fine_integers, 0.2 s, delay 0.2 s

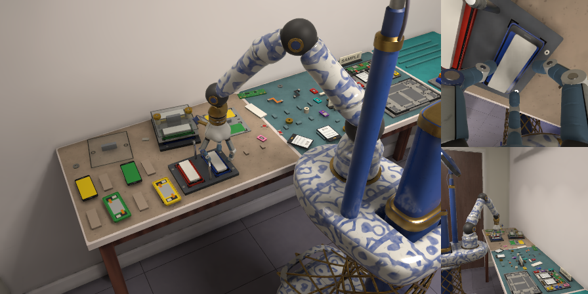R 410 295 51, 2 2 -100, -12 -99 -2, 58, tips 0 -37 146, 32 18 147, -33 19 146. Base. Camera -569 886 1046, 65 -40 -64, -55 -83 -4
40953,29536,5149,-31135,1953,-243,5838,0,-3707,14634,3195,1827,14701,-3270,1875,14628,0,0,0

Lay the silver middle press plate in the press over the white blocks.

41043,29543,5568,-31148,1887,-231,5649,0,-3458,14631,2903,1675,14648,-3019,1746,14629,4,7,1
